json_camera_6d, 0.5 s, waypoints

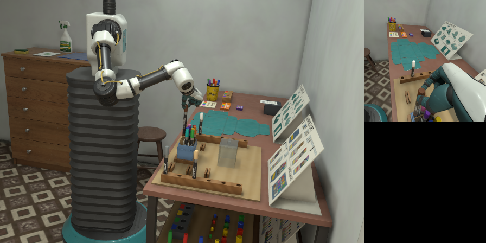R 22 -72 1678, -28 69 67, 77 -26 58, 4, tips 17 34 124, 17 60 125, 7 45 62, -10 43 56, -22 42 51. Base. Camera 731, 7 -94 -32
{"arm": {"position": [0.022, -0.072, 1.678], "rotation": [-0.575, -0.678, 0.458, 0.770, -0.257, 0.584], "gripper": 0.004, "thumb": [0.017, 0.034, 0.124], "index": [0.017, 0.060, 0.125], "middle": [0.007, 0.045, 0.062], "ring": [-0.010, 0.043, 0.056], "little": [-0.022, 0.042, 0.051]}, "base": [0.000, 0.000, 0.000]}

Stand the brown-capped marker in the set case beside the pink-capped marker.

{"arm": {"position": [0.025, -0.059, 1.676], "rotation": [-0.576, -0.678, 0.458, 0.769, -0.258, 0.585], "gripper": 0.000, "thumb": [0.018, 0.051, 0.119], "index": [0.019, 0.043, 0.119], "middle": [0.007, 0.045, 0.063], "ring": [-0.011, 0.042, 0.056], "little": [-0.021, 0.041, 0.051]}, "base": [0.000, 0.000, 0.000]}
